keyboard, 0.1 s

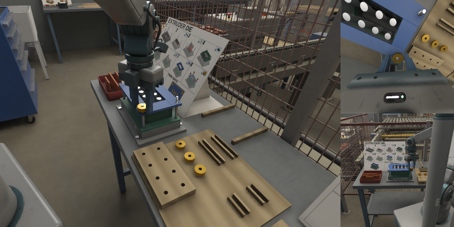R -68 309 477, 0 100 0, 85 0 -52, 39. Base. Camera 427, 2 57 82, 100 -3 0

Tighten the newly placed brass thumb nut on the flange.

-
